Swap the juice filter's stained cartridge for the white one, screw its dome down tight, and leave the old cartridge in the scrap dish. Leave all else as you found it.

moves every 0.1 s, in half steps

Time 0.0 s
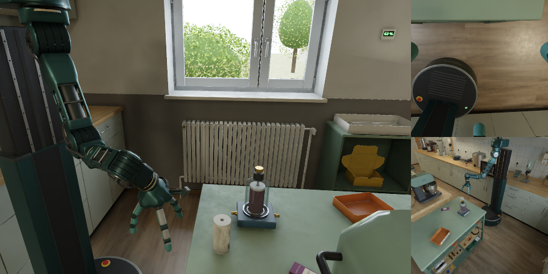C521 R466632396510599493441500419148t500416653i573542653m427542653e403578433

hold
R500484502502504496500t500506500i495497500m505497500
R500460502504512490500t500512500i490494500m510494500
R504434508506520484500t500511500i490494500m510494500
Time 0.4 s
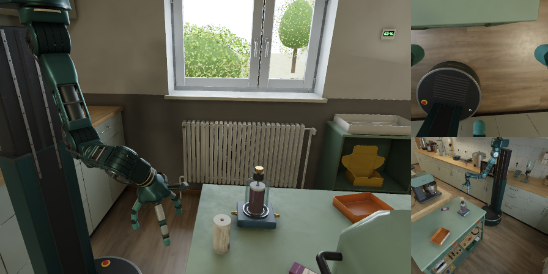C521 R467628396513599493438503421138t500422653i567539653m433539653e402578433

R509418518505524480500t500509500i491495500m509495500
R517412531507528476500t500506500i491495500m509495500
R523414541507530476500t500505500i491495500m509495500
R534420553507530476500t500505500i491495500m509495500
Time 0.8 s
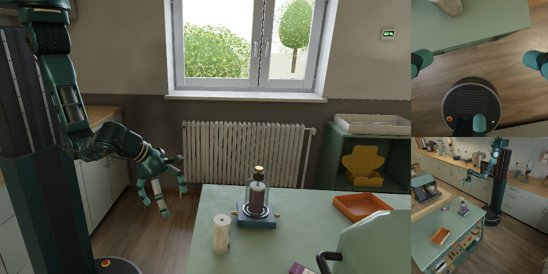C521 R470611402527596494426517435114t500433653i556532653m444532653e397581438

R542426565507528476500t500507500i491495500m509495500
R546432573509528474500t500508500i490494500m510494500
R548434577509528474500t500508500i490494500m510494500
R548438579507530474500t500508500i490494500m510494500
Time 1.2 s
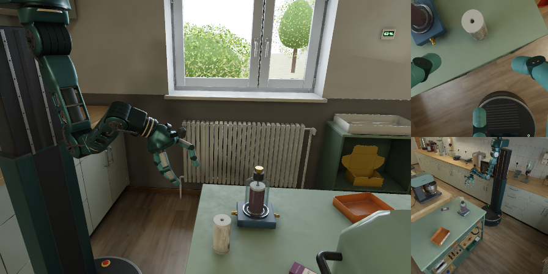C521 R481594418544589491418536455087t500443653i543525653m457525653e395584446

R548440579507528474500t500508500i490494500m510494500
R542448569507524478500t500508500i489494500m511494500
R536458555505520482500t500509500i495497500m505497500
R523474533504512488500t500512500i495497500m505497500
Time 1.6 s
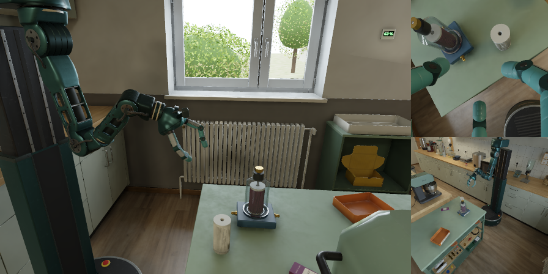C521 R489584431555583487418550471065t500454653i533519653m467519653e394585452

R508488514t500512500
Rt500505499i491495498m509495498
R500500500500500500500t500516495i478487491m522487491
R500500500t500506498i496497498m504497498
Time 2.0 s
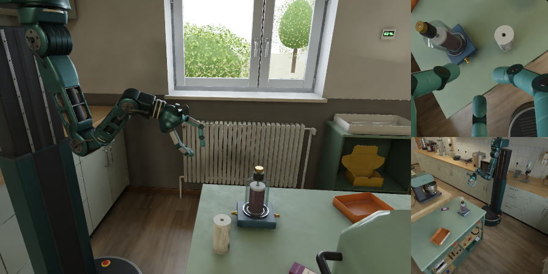C521 R490583432556582487419551472032t500469650i518511649m482511649e394585453

Rt500500501i508505502m492505502
B504500500
B515500500
B531500500
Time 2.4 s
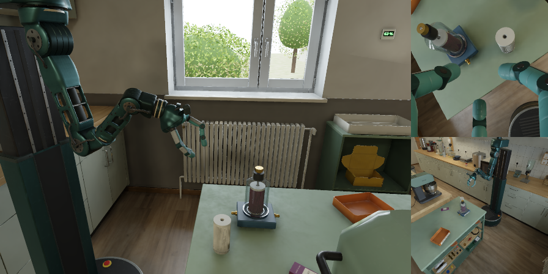C521 R491583432556582486419551472052t500466652i530517652m470517652e396585452

Rt500499500 B545500500
B555500499
B561500499
B561500499
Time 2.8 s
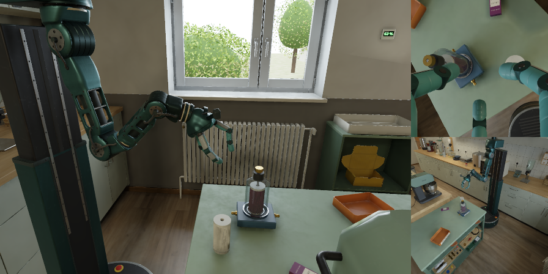C521 R515584421556582487419551472054t500465652i530518652m470518652e415585444

B557500500
B547500500
B535500500
B520500500
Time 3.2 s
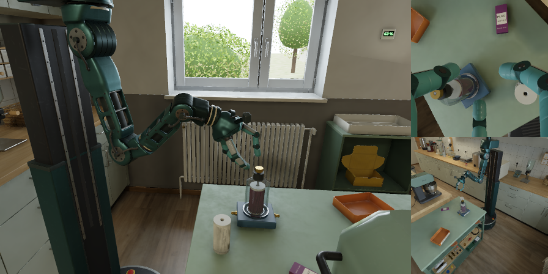C521 R532584414555582487418550472054t500465652i530518652m470518652e434585437

hold
hold
hold
hold
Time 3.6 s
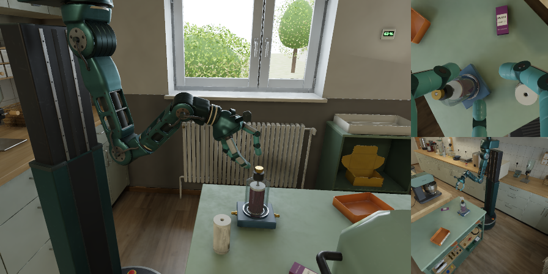C521 R531583415556582486419551472054t500465652i530518652m470518652e436585436

hold
hold
R506496502500498508500t500505500i496498500m504498500
R508488512503494516500
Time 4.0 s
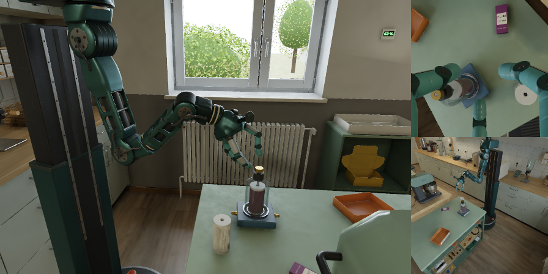C521 R532583415553584487417548471050t500467652i529517652m471517652e437584435

R525494529505492524500t500503499i496497499m504497499
R541508545505490530500t500514495i481489492m519489492
R548516554505488534500t500504499i495497499m505497499
R544520555505488536500t500511497i487493495m513493495
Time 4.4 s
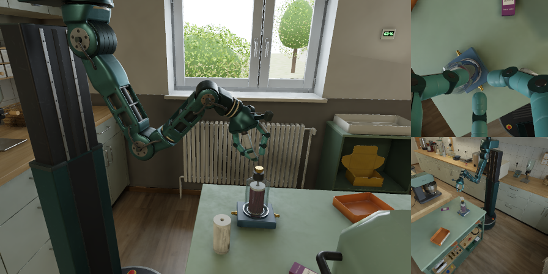C521 R539585424534594494411530466026t500476650i518510649m482510649e452579434

R538524559505490534500t500493503i509505504m491505504
R532524561503490534500
R528526567505488532500i510506504m490506504
R528526567505490530500
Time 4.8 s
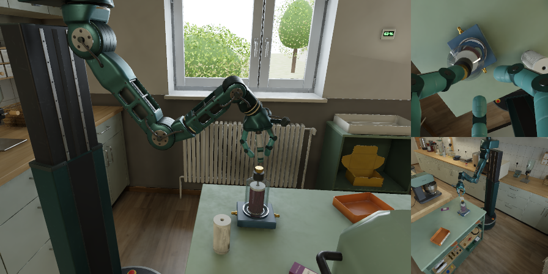C521 R545591437511599498409509459041t500471652i525514652m475514652e466571437

R524526557505492526500
R517520543503494518500
R509510524502496508500
hold
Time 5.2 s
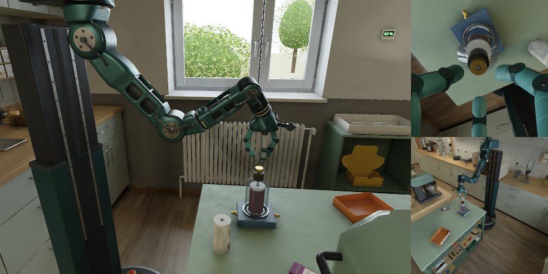C521 R548594445499600500410499456043t500470652i526515653m474515653e473566440

R498498500
R498498500500500500500
R500500500
hold
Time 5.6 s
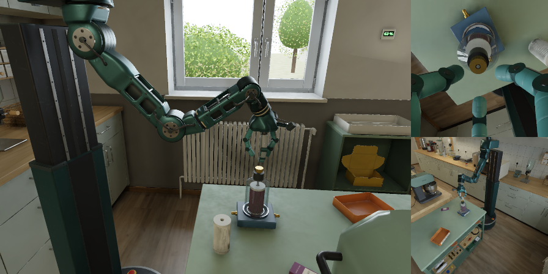C521 R548594445500600500410500456043t500470652i526515653m474515653e473566440

hold
hold
R500522502500508500500
R500546504500518500500
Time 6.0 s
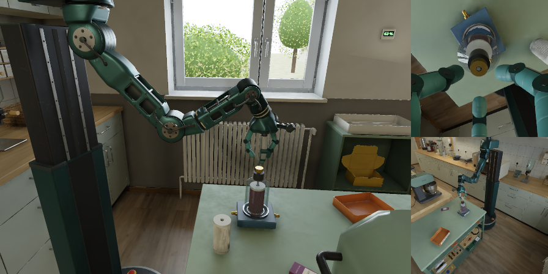C521 R548597445499600500409499460043t500470652i526515653m474515653e473566440

R498558506500526500500
R500554506500528498500
R500546504500526498500
R500536502500520500500
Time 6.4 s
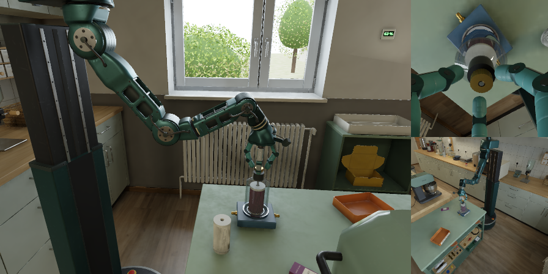C521 R548606446500600500403500475043t500470652i526515653m474515653e469570442

R500520500
hold
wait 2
Rt500506500i495497500m505497500
Rt500511500i490494500m510494500
